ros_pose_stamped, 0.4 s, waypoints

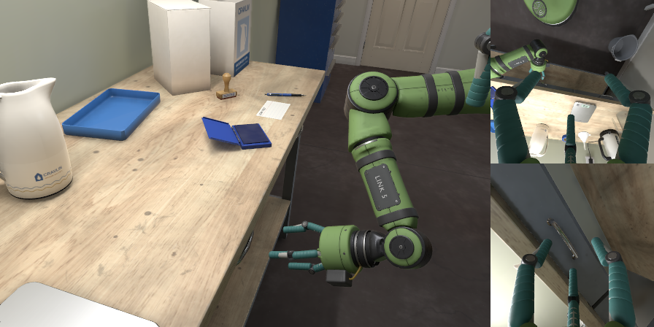R 520 -297 71, 55 -69 -46, -35 31 -88, 70. L 477 -7 482, 0 0 -100, 0 100 0, 102. Camera 820 153 594, -35 -78 -52, -92 39 4
right_pose: {position: {x: 0.5196, y: -0.2969, z: 0.0706}, orientation: {x: -0.316, y: 0.796, z: -0.494, w: 0.152}}
right_gripper: {position: 0.0703}
left_pose: {position: {x: 0.4767, y: -0.0067, z: 0.4817}, orientation: {x: 0.000, y: 1.000, z: 0.000, w: 0.000}}
left_gripper: {position: 0.1020}

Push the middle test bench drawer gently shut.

finished: true
